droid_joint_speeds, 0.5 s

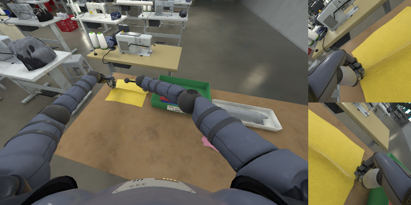R joints 71 -12 -91 35 39 -58 72, 698 69 39, 4 0 -100, 99 -15 4, 0, tips 14 47 122, 22 54 126, 4 54 124, -13 50 122, -27 52 109. L joints 59 31 -54 45 60 -45 -3, 738 328 39, 3 -1 -100, -99 16 -3, 0, tips 16 -44 122, 20 -56 125, 4 -53 124, -13 -51 122, -27 -52 109. Torso joints 716. Base. Head 0 52. Camera 125 0 621, 61 0 -79, 0 -100 0

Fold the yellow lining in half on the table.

[0.00, 0.00, 0.00, 0.00, 0.00, 0.00, 0.00, 1.00, 0.000, 0.008, -0.004, 0.001, -0.003, -0.003, 0.000, 0.000, -0.002, 0.000, 0.009, 0.000, 0.000, 0.008, 0.000, 0.00, 0.00, 0.00, 0.01, 0.00, 0.00, 0.00, 1.00, 0.000, 0.000, 0.000, 0.000, 0.000, 0.000, 0.000, 0.000, 0.000, 0.000, 0.000, 0.000, 0.000, 0.000, 0.000, 0.000, 0.000, 0.000, 0.000, 0.00, 0.00]
